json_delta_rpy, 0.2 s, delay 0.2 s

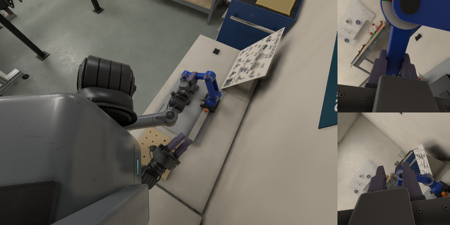R 233 145 1080, 76 58 30, 61 -47 -64, 30. L 353 510 966, 57 82 -1, 41 -30 -86, 26. Base. Head 85 68. Camera 165 56 1593, 3 37 -93, 100 -9 0

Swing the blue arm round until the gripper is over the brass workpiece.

{"left": {"position": {"x": 0.3, "y": -0.4, "z": 0.0}, "rotation": {"roll": 0.0, "pitch": -0.1, "yaw": 0.2}, "grip": 0.42}}
